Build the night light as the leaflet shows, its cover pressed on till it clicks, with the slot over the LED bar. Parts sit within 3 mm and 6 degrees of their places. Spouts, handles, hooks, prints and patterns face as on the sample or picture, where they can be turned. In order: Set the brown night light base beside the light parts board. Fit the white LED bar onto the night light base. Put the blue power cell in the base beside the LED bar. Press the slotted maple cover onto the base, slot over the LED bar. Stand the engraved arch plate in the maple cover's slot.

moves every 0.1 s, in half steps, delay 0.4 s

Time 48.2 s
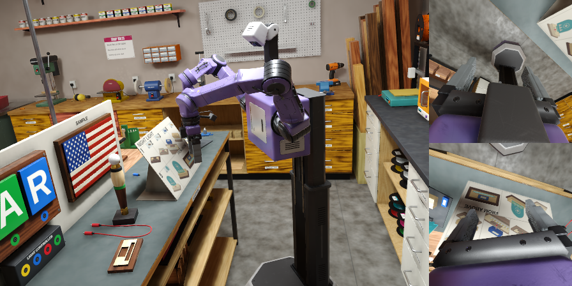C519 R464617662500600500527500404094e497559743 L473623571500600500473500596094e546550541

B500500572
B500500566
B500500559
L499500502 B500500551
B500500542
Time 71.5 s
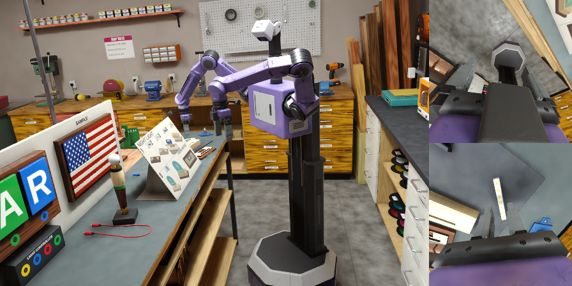C519 R441667796500600499482501598028e490554760 L499623625500600500459500591094e579550606

R497524500500502500500
R497536500
R496540499
R498536499
R500526500
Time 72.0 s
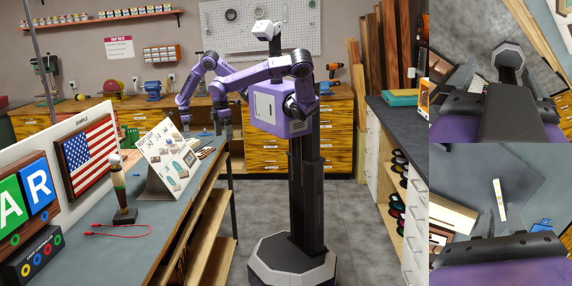C519 R441668796500600500482500598028e489554760 L499623625500600500459500591094e579550606

R500514500
hold
hold
hold
R500500500500500500472
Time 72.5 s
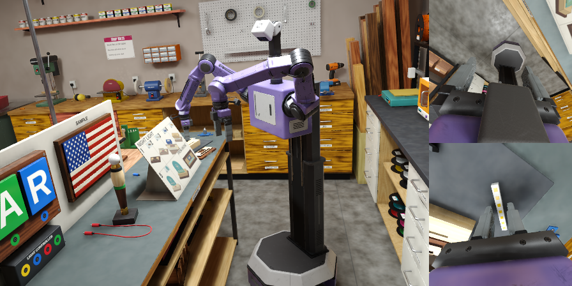C519 R441676796500600500483500598028e485558762 L499623625500600500459500591094e579550606

hold
hold
hold
hold
hold
R501484498
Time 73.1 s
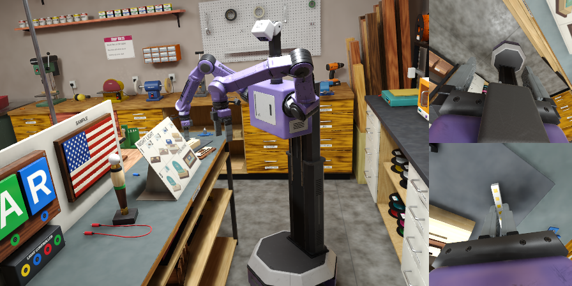C519 R440676796500600500483500598011e485559762 L499623625500600500459500591094e579550606

R502466497500498500500
R508438486500490500500
R516422470500478500500
R531426441500468500500
R545446413500460500500
R554470395500456497500
R556488386500454497500
R557498385500454497500
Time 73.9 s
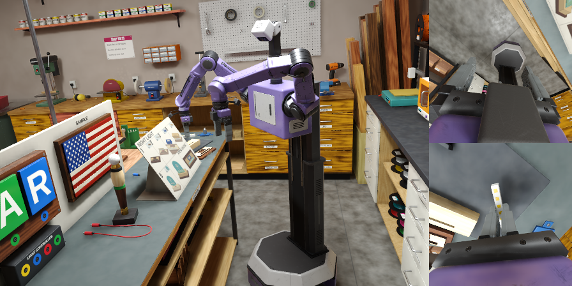C519 R442667794500600500477500597011e490553759 L499623625500600500459500591094e579549606

R557500385498452499500
R557500385498452499500
R557502385498454499500
R557510385498454499500e548488474
R555520388498456499500
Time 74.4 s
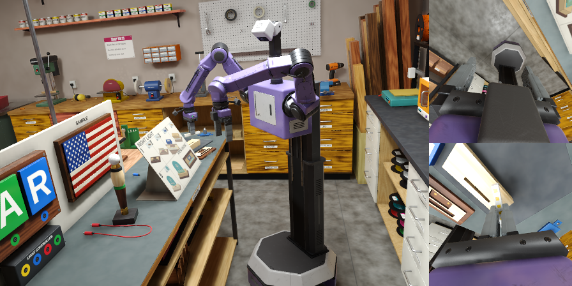C519 R452660771500600501447500585011e505544748 L499624625500600500459500591094e579549606

R549536401498460499500
R540550420497468500500
R526554447497480500500
R514544473
R505526491
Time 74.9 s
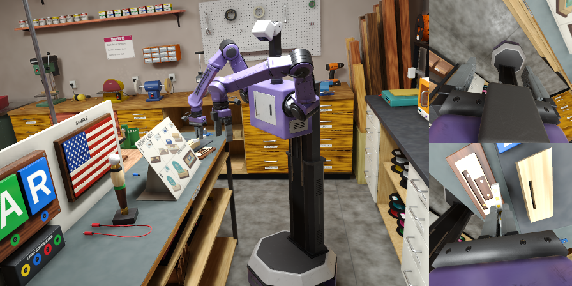C519 R465661746500600501420500560011e517541739 L499624625500600500459500591094e579550606

hold
R501502498
R501500498
hold
hold
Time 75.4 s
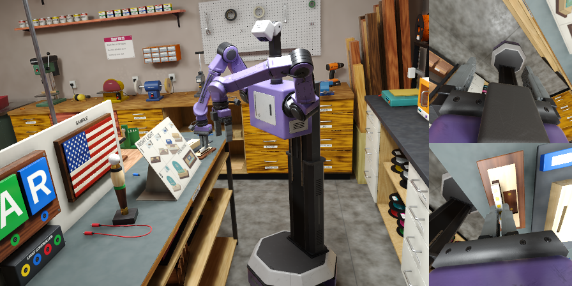C519 R470671735500600500412500548011e513544736 L499624625500600500459500591094e579550606

R498504499
R498506499500498500500
R498510499
R498510499
R500512500
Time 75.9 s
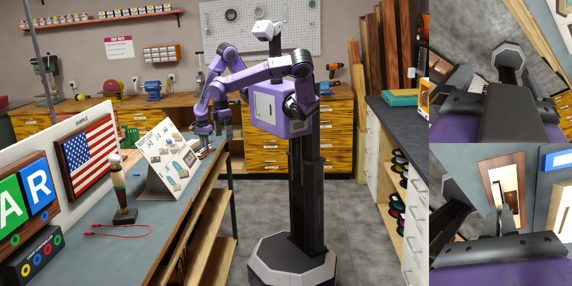C519 R471671735500600500412500548011e513544736 L499624625500600500459500591094e579550606

R500512500
R502512501
R500500500
hold
hold
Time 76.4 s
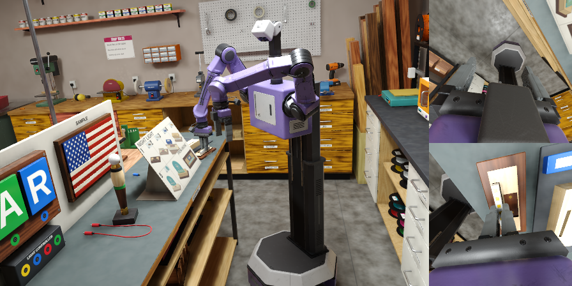C519 R470673734500600500412500547011e511545736 L499623625500600500459500591094e579550606

hold
hold
hold
hold
R502498501
